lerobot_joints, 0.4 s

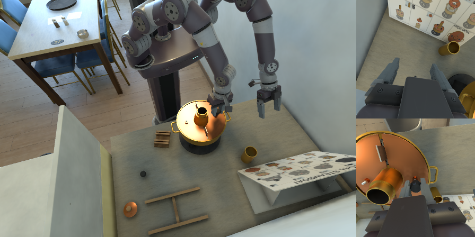R joints -25 38 14 92 0 36 -145, 456 -8 203, 0 0 -100, 18 98 0, 27. L joints 5 27 46 74 59 6 -67, 580 213 178, 50 -5 -87, -9 -100 0, 84. Torso joints 784. Base. Camera 795 -389 877, -50 26 -83, 52 85 -5
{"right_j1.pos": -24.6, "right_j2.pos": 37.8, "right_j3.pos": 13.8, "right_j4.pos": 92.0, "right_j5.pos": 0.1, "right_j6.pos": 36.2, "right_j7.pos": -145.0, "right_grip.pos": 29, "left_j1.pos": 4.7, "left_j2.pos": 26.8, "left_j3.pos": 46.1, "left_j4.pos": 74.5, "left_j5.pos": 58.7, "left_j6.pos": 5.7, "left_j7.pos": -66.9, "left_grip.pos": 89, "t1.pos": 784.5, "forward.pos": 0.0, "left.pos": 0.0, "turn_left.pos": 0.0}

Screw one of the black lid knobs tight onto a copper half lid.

{"right_j1.pos": -24.7, "right_j2.pos": 37.6, "right_j3.pos": 14.5, "right_j4.pos": 92.7, "right_j5.pos": -0.7, "right_j6.pos": 34.4, "right_j7.pos": -144.3, "right_grip.pos": 18, "left_j1.pos": 4.7, "left_j2.pos": 26.8, "left_j3.pos": 46.2, "left_j4.pos": 74.5, "left_j5.pos": 58.7, "left_j6.pos": 5.7, "left_j7.pos": -67.0, "left_grip.pos": 89, "t1.pos": 784.6, "forward.pos": 0.1, "left.pos": 0.1, "turn_left.pos": 0.0}
